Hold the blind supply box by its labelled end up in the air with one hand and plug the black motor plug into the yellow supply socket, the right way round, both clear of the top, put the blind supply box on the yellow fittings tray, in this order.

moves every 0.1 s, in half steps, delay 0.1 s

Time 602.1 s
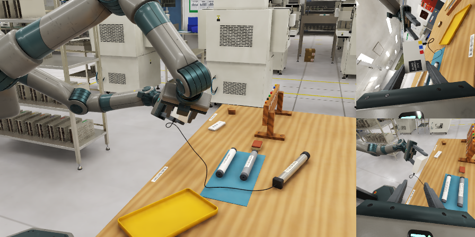C520 R496584490489567574597522495059e452488488 L503597530557505418450582470070e383604608

R511454499466480462500 L493492487511498547500
R508460509465480464513 L489494481512498548500
R506468521465480467500 L485496480513496551500
R503476528465480470510 L485498477513494551500
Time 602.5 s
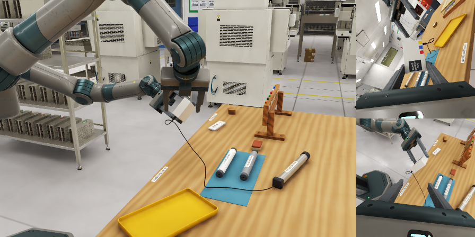C520 R499578489497580560600502503086e445479500 L503596527554523419432569475070e389593613

R502484535467480471500 L482500475514492553500
R500494538467480474500 L481502472515490551500
R498504544467480474500 L479502472515488551500
R497512549466478475500 L480502474517486549500
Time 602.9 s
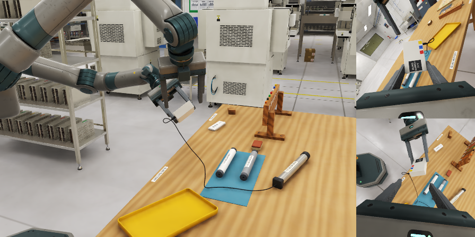C520 R499576494504589545598488515096e438475515 L501597523548543424417550476070e394580613

R493524553466478478500 L480502476516484547500
R492530558471480482500 L483500483516484544500
R491534552479486488500 L484500487514486537500
R492532542 L488498493510488529500
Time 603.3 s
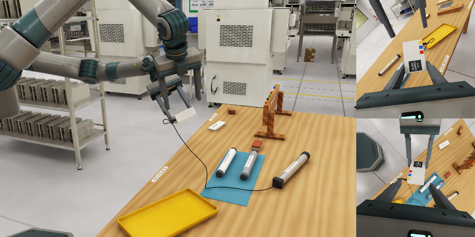C520 R499580502511595531594480528096e432476530 L499598520540561432409530472070e399569607

R493522528495498496500 L489498494506494518500
hold
L496496499502498504500
hold
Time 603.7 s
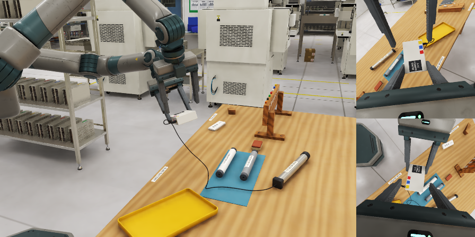C520 R499583507512595528593479530096e431477534 L498598519536567436407521470070e400565604

hold
hold
R496500502
R498514506
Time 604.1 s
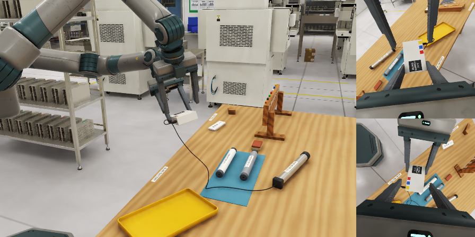C520 R498583507513595528593479530096e431477534 L498598519536568436407521470070e400565604

R500532510
R500548516500500503500
R500554516500500503488
R500550516
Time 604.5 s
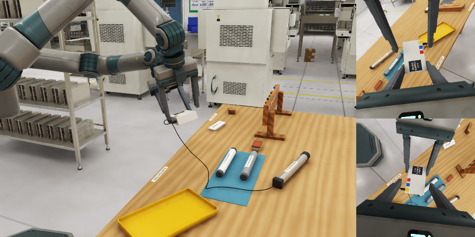C520 R499590509512595528593480530094e433480535 L498598519536568436407521470070e400565604

R500540513
R498524509
R499512504
hold
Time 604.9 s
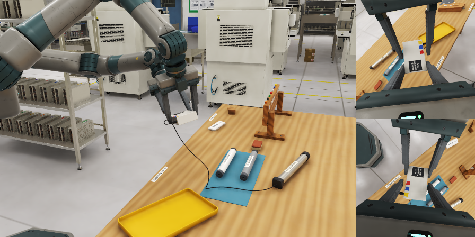C520 R499595510511595528593480530084e435483536 L498598519536568436407521470070e400565604

R497500500500500500460
R497498500500500500460
R497496500500500500460
R494496501500500500490
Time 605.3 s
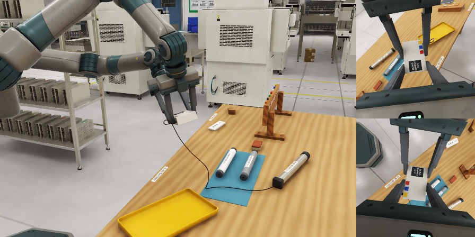C520 R500595510511595528593480530070e436483535 L497598519536568436407521470070e400565604

R494496501500500500490
R494496501500500500490
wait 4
L497496500498500499520
hold
hold
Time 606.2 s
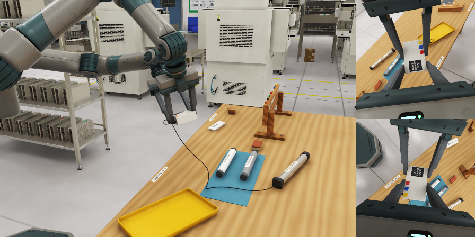C520 R499595510511595528593480530070e435483536 L498598519536568436407521470090e400565604

L496498502
L491492511
L483482525
L465476549
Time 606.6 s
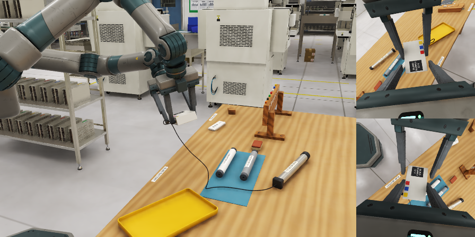C520 R499595510511595528593480530070e435483536 L497597519536567435407521470090e400565606

L447480578
R497496500498502499500 L431498601501500498500e463534619
R497496500497508500500 L419520612501500498500e450548629
R498498499497518503500 L418542611504500498500e440560621
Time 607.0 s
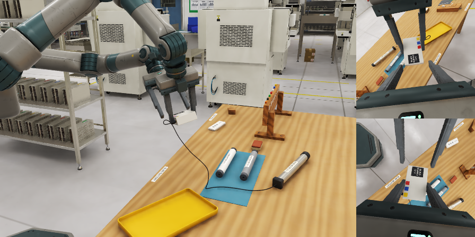C520 R499595510511595528593480530070e435483536 L490596531537568436407522470090e395569623

R498498496496530505500 L421556604504498498500e436560611
R498500490495540506500 L430562590504498498500
R499500486495548506500 L442556574
R497502482495552506500 L452548559503500500500
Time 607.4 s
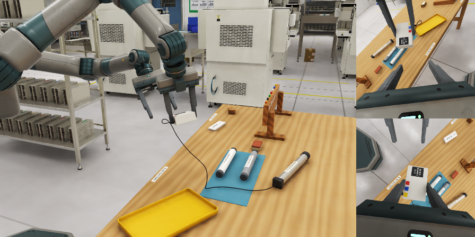C520 R499596509513596524597483515070e434485540 L479604546539568438408524469090e385577639

R498504477495552506500 L464540545503500500500
R497504475495552506500 L470532535
R497506472496552505500 L477524528501500498500
R498506468495554503500 L480518522501500498500
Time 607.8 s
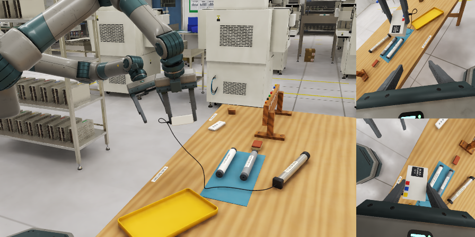C520 R500597506515597517598487488070e434488544 L474610554539569439408525469090e380581645

R496508466495554503500 L484514520
R496508463496552502500 L487510516501500498500
R496510461496552502500 L490506512
R497512456497552500500 L491504508501500498500
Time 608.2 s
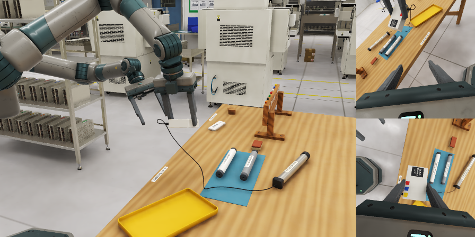C520 R499598501517598510591488461070e434492547 L472613557540569439408525469090e378583647

R497512453496554499500 L492502507
R495514452497554497500 L492500507
R493514451497554497500 L493500505
R495514449497552497500
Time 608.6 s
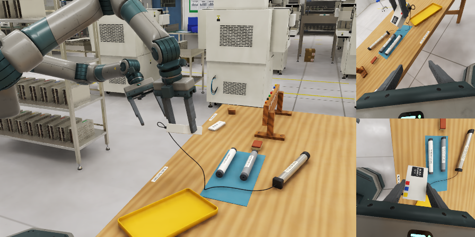C520 R499601494519598504577487437070e436496548 L471613558540569440409526469090e377583648

R494516447498552496500
R496518445498552496500e517526498
R494518444498554493500
R493518442498552493500
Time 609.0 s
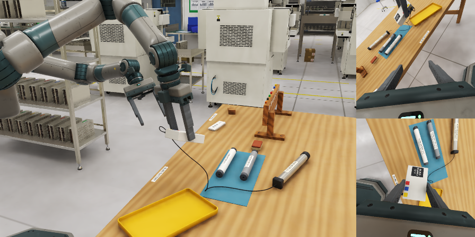C520 R499604486521598497556486418070e439500547 L471614558540569440409526469090e377583649

R494518444499552492500
R493518442498552490500
R493520442498552490500
R491522441498552490500
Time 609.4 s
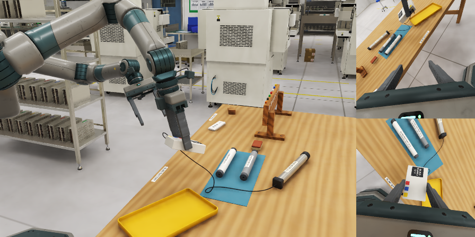C520 R499607477523597490530483406070e441504547 L471614558540569440409526469090e377583649

R493520442499552489500
R491522441500552487500
R491522441500552487500e521528486
R490522443501552486500
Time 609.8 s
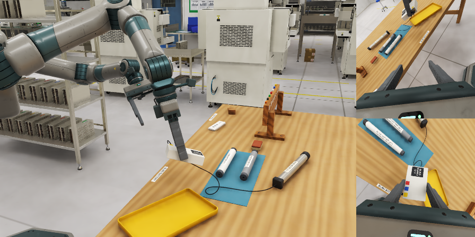C520 R498611468525595483502482402070e445509545 L471614558540569440409526469090e377583649

R490524443500552484500
R488522444500552484500
R490524446500550484500
R489524447501550483500
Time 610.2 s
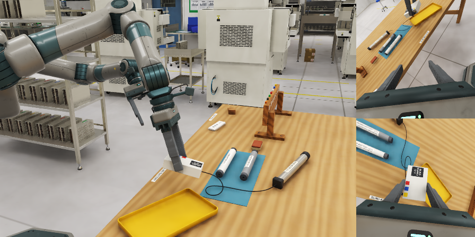C520 R497615459526593476474483405070e448513543 L471614558540569440409526469090e377583649

R489524447501550483500e519528487
R487524449501550480500e518528484
R486524450501550480500e517526485
R485524455502548478500e516528487
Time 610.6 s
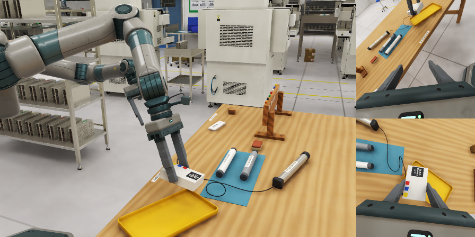C520 R496620451528591470448488415070e451517540 L471613558540569440409526469090e377583649

R484526456502548478500e516532487
R482528455502546478500e517538485
R479534452501542480500e518544484
R475540451500532484500e521554481
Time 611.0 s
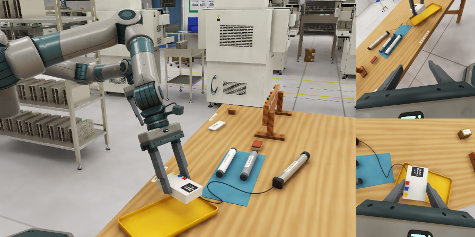C520 R494624444529588463428496431070e453522538 L471614558540569440409526469090e377583649

R471546456500520490500e520560485
R475538467e517552485
R482524481e510536490
Re504518498
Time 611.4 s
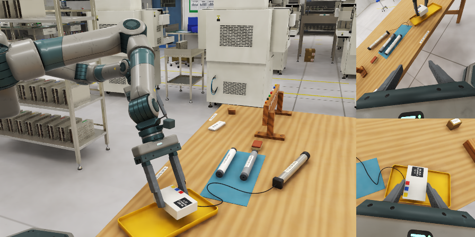C520 R490631437530587460420500440070e456530535 L471614558540569440409526469090e377583649

hold
R496498499
hold
hold
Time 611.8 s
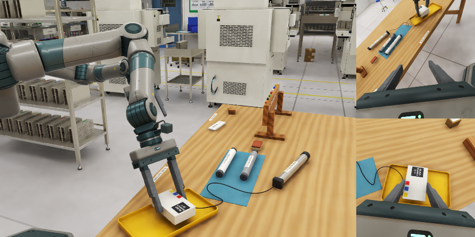C520 R490632437530587460420500440070e456531535 L471614558540569440409526469090e377583649

hold
R482504493498500499500
R467512486
R460520480e505544497
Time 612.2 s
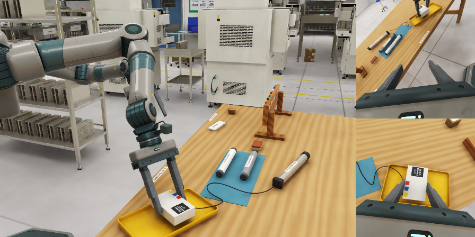C520 R488633436530587460420500440070e456533536 L471614558540569440409526469090e377583649

R462524480e508540491
R473524483
R483522492
hold
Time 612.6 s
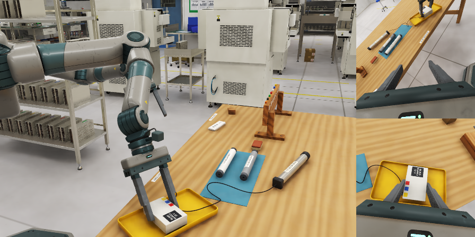C520 R484637433530587460420500440070e457539534 L471613558540569440409526469090e377583649

hold
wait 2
R497498500500500500500
hold
hold
